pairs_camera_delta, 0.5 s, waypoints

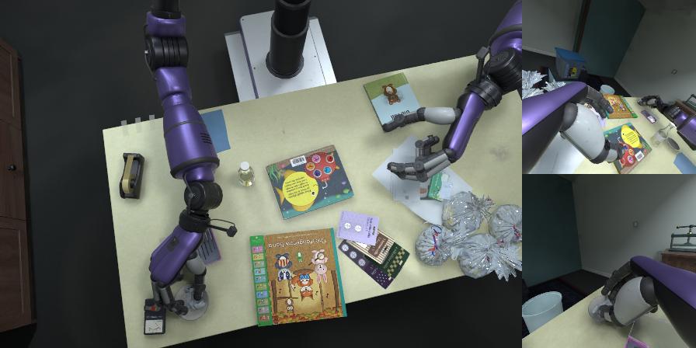R -220 385 1047, 16 84 52, -80 42 -43, 28, tips 26 55 217, 42 110 220, 11 109 219, -17 70 114, -38 68 103. L 384 -79 985, -85 17 50, -4 -97 24, 95, tips 27 -22 217, 41 -143 220, 11 -143 219, -17 -70 115, -37 -68 104. Camera 1157, 0 -25 -97

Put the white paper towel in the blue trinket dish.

R: position x=-1 y=-6 z=-11 grip=+18 thumb thumb_x=+0 thumb_y=-11 thumb_z=+0 index index_x=+0 index_y=+10 index_z=-1 middle middle_x=+0 middle_y=+11 middle_z=+0 ring ring_x=+0 ring_y=+0 ring_z=+1 little little_x=+0 little_y=+0 little_z=+1 | L: position x=+0 y=+0 z=+0 rotation rx=+0.0 ry=+0.0 rz=-0.1 grip=+1 thumb thumb_x=+0 thumb_y=+0 thumb_z=+0 index index_x=+0 index_y=+0 index_z=+0 middle middle_x=+0 middle_y=+0 middle_z=+0 ring ring_x=+0 ring_y=+0 ring_z=-1 little little_x=+0 little_y=+1 little_z=+0
